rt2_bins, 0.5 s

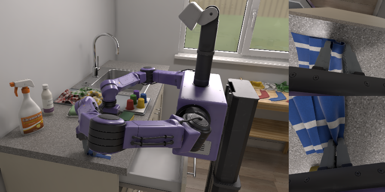R 462 -52 924, 0 0 -100, 100 -2 0, 8. L 472 154 924, -3 0 -100, 100 -2 -3, 28. Base. Camera 102 903 1555, 18 -90 -41, -98 -21 4

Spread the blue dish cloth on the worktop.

0 128 128 128 128 128 128 241 123 128 128 128 127 129 215 128 128 128
